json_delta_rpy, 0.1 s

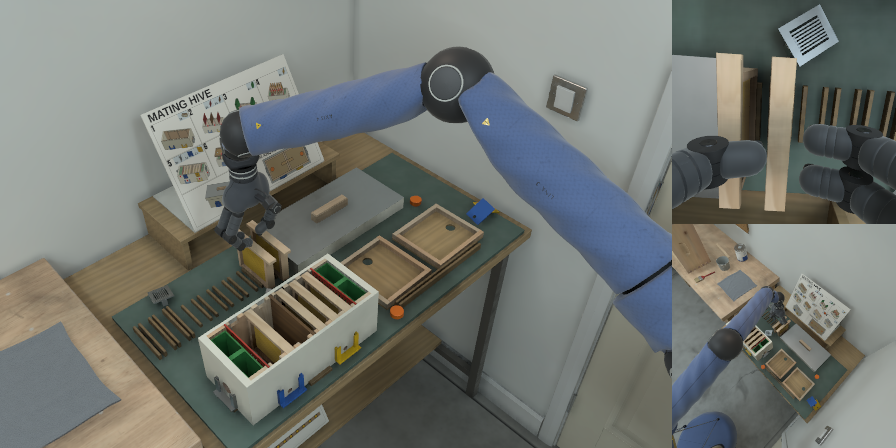R 446 -1096 151, 0 2 -100, 97 24 0, 23, tips 0 -23 158, 15 22 160, -15 22 160. Base. Camera 818 -18 1189, -36 -65 -66, -87 49 -1

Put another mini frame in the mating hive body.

{"arm": {"position": {"x": 0.5, "y": -0.5, "z": -0.2}}}
